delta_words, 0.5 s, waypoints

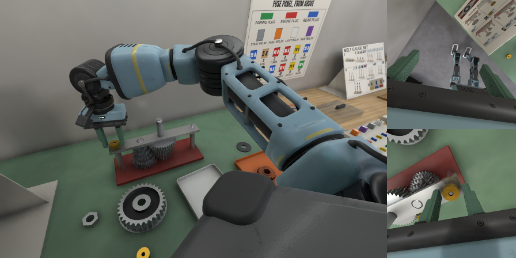R -248 361 431, 0 100 1, -98 0 -18, 39. L -415 95 -107, 0 100 0, 59 0 81, 110. Base. Head -54 36. Camera 493, 0 58 81, 100 0 0

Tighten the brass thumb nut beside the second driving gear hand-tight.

R right 0 ccw 60 L right 0 B500500500 E500500
